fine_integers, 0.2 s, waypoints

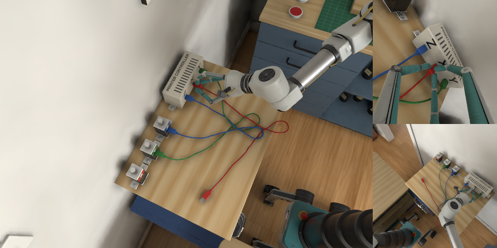R 676 -246 45, 81 -5 -59, 24 -88 41, 14, tips 0 -18 199, 4 2 196, -15 7 199. Camera 453 226 931, 21 -33 -92, -92 -39 -7
67599,-24618,4506,25164,5865,12640,1353,0,-1830,19883,415,185,19559,-1512,699,19938

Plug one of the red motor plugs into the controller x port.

66352,-24569,4399,24635,5975,13402,1867,0,-2064,19879,577,300,19638,-1771,774,19929
